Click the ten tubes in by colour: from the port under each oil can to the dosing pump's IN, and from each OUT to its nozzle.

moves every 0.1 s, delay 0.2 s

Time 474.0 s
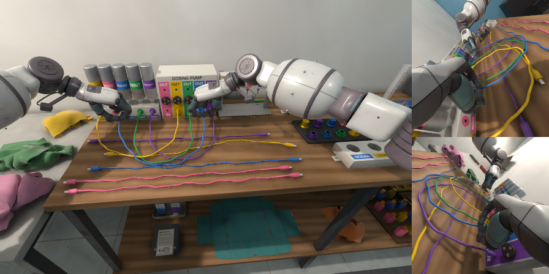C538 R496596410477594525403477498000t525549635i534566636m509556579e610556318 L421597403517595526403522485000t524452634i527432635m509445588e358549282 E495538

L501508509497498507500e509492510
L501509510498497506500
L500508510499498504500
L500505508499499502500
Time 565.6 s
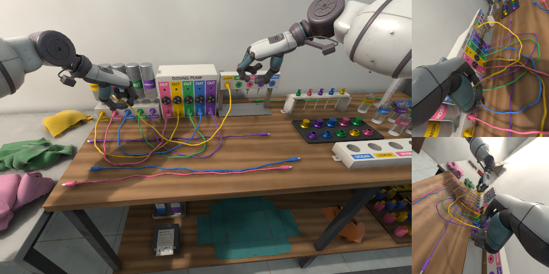C538 R539559405477594525403477498005t524540633i527576635m509554593e635530302 L428582399494598517420505440000t524450633i528437634m509444578e354528279 E495538

hold
L500500500
hold
hold
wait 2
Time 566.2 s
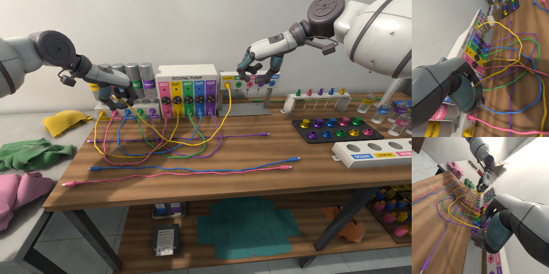C538 R539559405477594525403477498005t524540633i527576635m509554593e635530302 L428582399494598517420505440000t524450633i528437634m509444578e354528278 E495538

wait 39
L500500495500497500500
L500500489499493500500
L499500481499488501500
L498499475498485501500
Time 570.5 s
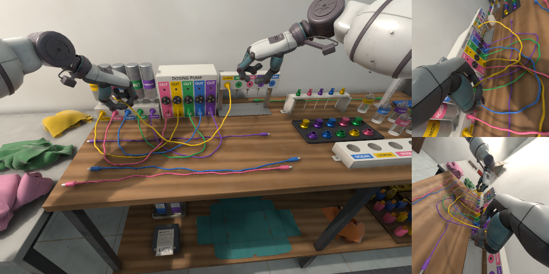C538 R539560405477594525403477498005t524540633i527576635m509554593e635530302 L428583398494599516422505438000t524450633i528437634m509444578e354528278 E495538

L499500472498483501500e489489482
L499500472498482501500e489489481
L499501472498482501500e491492484
L499501472498482501500e492495486
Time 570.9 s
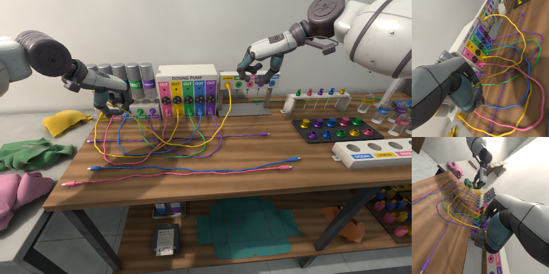C538 R539559405477594525403477498005t524540633i527576635m509554593e635530302 L428582387489599512438502422000t524450633i528437634m509444578e349524271 E495538

L501501471498482501500e494494488
L503501471499482500500
L505502472499482500500
L506501473499482500500
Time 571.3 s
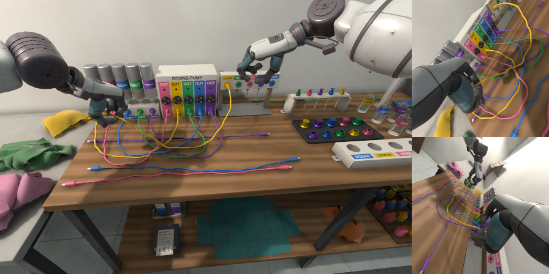C538 R539559405477594525403477498005t524540633i527576635m509554593e635530302 L427583373486599506464500407000t524450633i528437634m509444578e345521263 E495538

L506502473499482500500
L506502473500482500500
L506503472499482501500e502496503
L507504472499482501500e503493505
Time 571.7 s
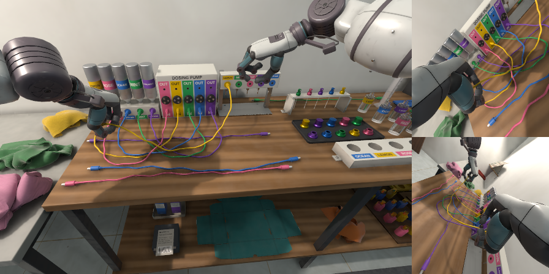C538 R539559405477594525403477498005t524540633i527576635m509554593e635529302 L430583361485599502489500401000t524450633i528437634m509444578e344521262 E495538

L508507473499482500500e505495508
L509512474499482500500e507498512
L510516474499482501500
L511517474499482501500
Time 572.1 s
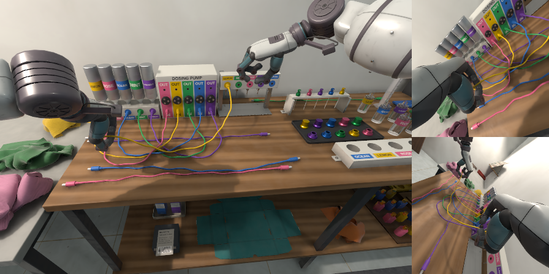C538 R539559405477594525403477498005t524540633i527576635m509554593e635530302 L432587349485599498516500401000t524450633i528437634m509444578e346520264 E495538

L510518475499482500500
L509519477499484500500
L504522482499487501500e510505516
L500525488499489501500e508507513
